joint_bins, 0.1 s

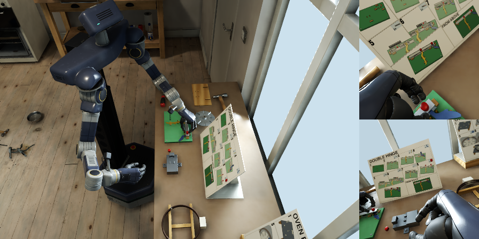R joints 86 36 -40 84 90 -103 -6, 386 -369 1040, -7 82 -57, 100 8 0, 9, tips 15 30 124, 15 64 125, 6 43 74, -10 41 66, -21 40 59. L joints 26 27 -67 101 4 -80 56, 479 22 914, -1 -21 -98, -99 -10 3, 22, tips 15 -29 124, 24 -65 125, 6 -65 125, -10 -41 66, -21 -39 60. Torso joints 651. Base. Camera 807 -908 2077, -25 63 -74, 93 37 0

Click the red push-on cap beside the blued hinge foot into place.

128 128 128 128 128 128 128 24 128 128 128 128 128 128 128 128 128 128 128 128 128 128 128 131 125 126 131 126 128 126 58 128 128 128 128 128 128 128 128 128 128 128 128 128 128 128 128 128 128 128
